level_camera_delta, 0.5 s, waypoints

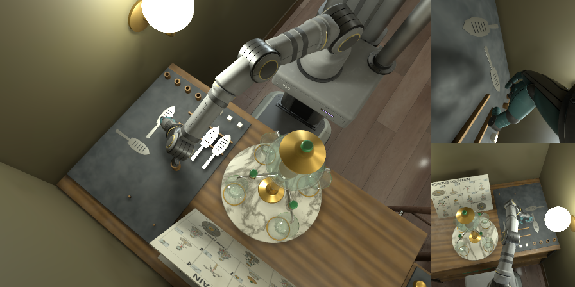R -131 982 426, 32 84 44, -80 0 60, 31, tips 13 10 91, 13 69 91, 5 37 62. Base. Camera 1044, 0 94 34, 100 0 0

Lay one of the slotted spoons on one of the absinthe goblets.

R497501502500500500499t500500500i500500500m500500500 B507429502
